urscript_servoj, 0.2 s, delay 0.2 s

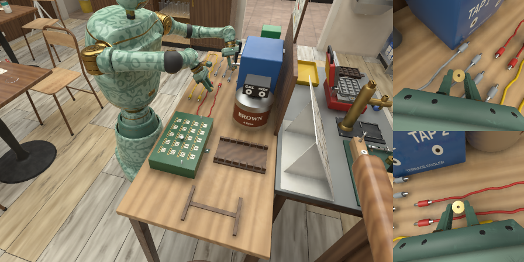R joints 105 -18 -111 91 -150 91 82, 441 169 47, 56 11 -82, 20 -98 0, 26. L joints 4 64 14 100 -116 88 -72, 474 447 50, 39 -43 -81, -74 -68 0, 27. Torso joints 244. Base. Camera 859 -847 769, -32 64 -69, 89 45 0
servoj([1.8300, -0.3208, -1.9388, 1.5954, -2.6260, 1.5858, 1.4261]) # right
rq_move(194) # right
servoj([0.0763, 1.1126, 0.2414, 1.7451, -2.0165, 1.5327, -1.2514]) # left
rq_move(193) # left
set_torso([0.244])
set_base([0.000, 0.000, 0.0000])

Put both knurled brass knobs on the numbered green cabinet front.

servoj([1.9941, -0.2201, -1.8029, 1.7238, -2.5161, 1.6560, 1.3336]) # right
rq_move(255) # right
servoj([0.0940, 1.2047, 0.3542, 1.8843, -1.9916, 1.6826, -1.1343]) # left
rq_move(255) # left
set_base([0.000, 0.000, -0.0001])
